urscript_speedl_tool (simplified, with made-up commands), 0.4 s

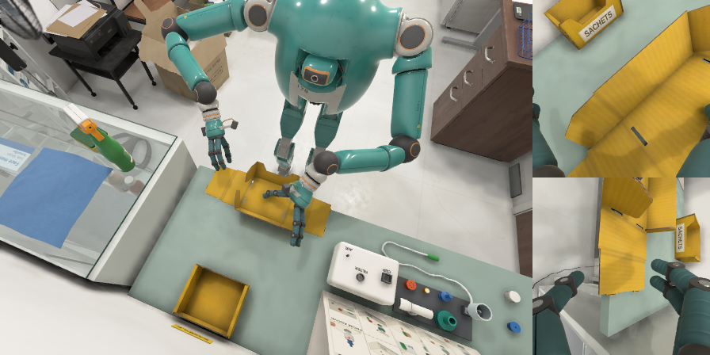R -141 758 435, 23 64 -74, -16 -72 -67, 83, tips 0 -56 146, 12 44 147, -12 44 147. L 38 763 229, -58 61 -54, -43 33 84, 126, tips 0 102 126, 12 -101 130, -12 -101 130. Base. Camera 1651, 1 90 44, 100 -1 0

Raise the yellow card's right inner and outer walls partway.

right: speedl(in_tool([-0.025, 0.047, 0.031, 0.00, 0.00, 0.00]), a=5)
right: rq_move(116)
right: set_thumb([0.000, 0.017, 0.000])
right: set_index([0.000, -0.011, 0.000])
right: set_middle([0.000, -0.011, 0.000])
left: speedl(in_tool([0.000, 0.000, 0.000, 0.00, 0.00, 0.00]), a=5)
left: rq_move(0)
left: set_thumb([0.000, 0.000, 0.000])
left: set_index([0.000, 0.000, 0.000])
left: set_middle([0.000, 0.000, 0.000])
set_base([0.000, 0.000, 0.000])
